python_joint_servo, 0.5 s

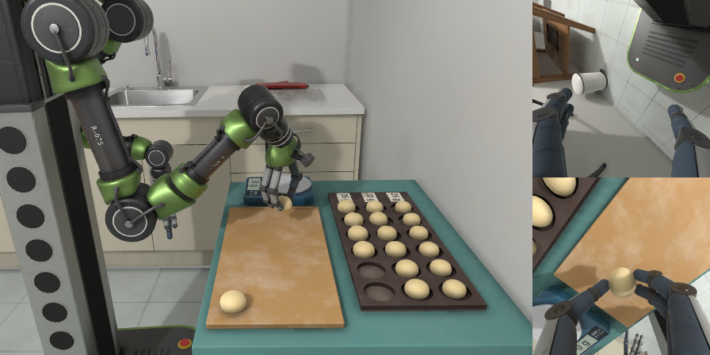R joints -2 4 130 27 -102 149, 469 -163 935, 0 -1 -100, -70 -71 1, 31, tips 0 -24 145, 12 24 146, -12 24 146. L joints -5 -52 126 0 -74 -71, 147 129 713, 16 -63 -76, -19 74 -65, 126, tips 0 75 145, 12 -74 147, -12 -74 147. Torso joints 577. Base. Camera 383 -1051 1351, 5 93 -38, 100 -6 -2
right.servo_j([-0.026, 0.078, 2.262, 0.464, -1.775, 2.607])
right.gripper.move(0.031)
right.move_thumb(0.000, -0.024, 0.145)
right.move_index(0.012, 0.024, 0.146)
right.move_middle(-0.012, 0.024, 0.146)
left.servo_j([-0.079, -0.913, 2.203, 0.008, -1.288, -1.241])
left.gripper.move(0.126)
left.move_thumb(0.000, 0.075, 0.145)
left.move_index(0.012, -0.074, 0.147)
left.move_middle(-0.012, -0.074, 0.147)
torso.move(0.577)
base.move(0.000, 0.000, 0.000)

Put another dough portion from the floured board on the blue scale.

right.servo_j([-0.349, 0.184, 2.120, 0.342, -1.671, 2.736])
right.gripper.move(0.016)
right.move_thumb(0.000, -0.017, 0.143)
right.move_index(0.012, 0.017, 0.145)
right.move_middle(-0.012, 0.019, 0.145)
left.servo_j([-0.078, -0.913, 2.203, 0.008, -1.288, -1.242])
